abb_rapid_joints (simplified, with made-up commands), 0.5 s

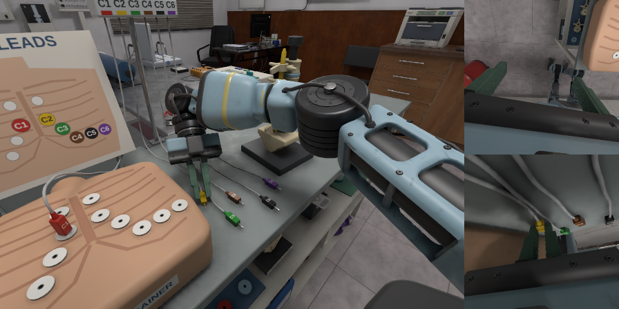R joints 137 19 -115 52 -36 113 -132, 547 -174 20, -68 19 -71, -27 -96 0, 12. L joints 25 135 41 95 138 -105 33, 410 336 287, 0 0 -100, 0 -100 0, 110. Torso joints 268. Base. Head -32 33. Camera 230 -48 338, 70 -45 -55, -54 -84 0
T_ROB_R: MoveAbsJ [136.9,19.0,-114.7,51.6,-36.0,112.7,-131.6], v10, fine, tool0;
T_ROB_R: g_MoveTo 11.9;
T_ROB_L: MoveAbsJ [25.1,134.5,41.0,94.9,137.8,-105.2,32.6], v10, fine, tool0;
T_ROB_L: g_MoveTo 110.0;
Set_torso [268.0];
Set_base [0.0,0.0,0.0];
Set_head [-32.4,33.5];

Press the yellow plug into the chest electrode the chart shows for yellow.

T_ROB_R: MoveAbsJ [144.4,22.1,-113.1,59.1,-37.6,110.0,-133.7], v150, fine, tool0;
T_ROB_R: g_MoveTo 0.0;
T_ROB_L: MoveAbsJ [25.1,134.5,41.0,95.0,137.8,-105.2,32.7], v10, fine, tool0;
Set_base [-0.1,-0.1,0.0];
